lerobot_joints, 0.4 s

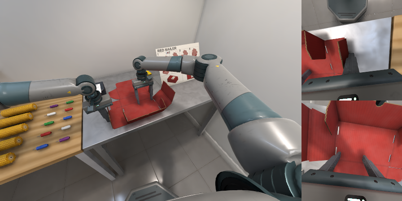R joints 90 22 -98 77 99 -89 45, 656 -117 16, -16 -3 -99, -18 98 0, 89. L joints 93 36 -102 112 -91 75 -94, 553 132 13, 1 -8 -100, -18 98 -8, 0. Torso joints 661. Base. Camera 131 -20 531, 69 -18 -70, -26 -97 0
{"right_j1.pos": 90.4, "right_j2.pos": 21.6, "right_j3.pos": -97.9, "right_j4.pos": 77.4, "right_j5.pos": 98.7, "right_j6.pos": -89.0, "right_j7.pos": 45.0, "right_grip.pos": 70, "left_j1.pos": 93.4, "left_j2.pos": 36.0, "left_j3.pos": -101.8, "left_j4.pos": 111.9, "left_j5.pos": -90.9, "left_j6.pos": 75.2, "left_j7.pos": -93.9, "left_grip.pos": 0, "t1.pos": 661.5, "forward.pos": 0.0, "left.pos": 0.0, "turn_left.pos": 0.0}

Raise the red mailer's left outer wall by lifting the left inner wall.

{"right_j1.pos": 89.4, "right_j2.pos": 21.3, "right_j3.pos": -98.4, "right_j4.pos": 76.8, "right_j5.pos": 98.4, "right_j6.pos": -88.5, "right_j7.pos": 44.7, "right_grip.pos": 70, "left_j1.pos": 89.8, "left_j2.pos": 45.6, "left_j3.pos": -95.1, "left_j4.pos": 115.8, "left_j5.pos": -88.8, "left_j6.pos": 63.2, "left_j7.pos": -100.4, "left_grip.pos": 0, "t1.pos": 660.4, "forward.pos": 0.0, "left.pos": -0.1, "turn_left.pos": 0.0}
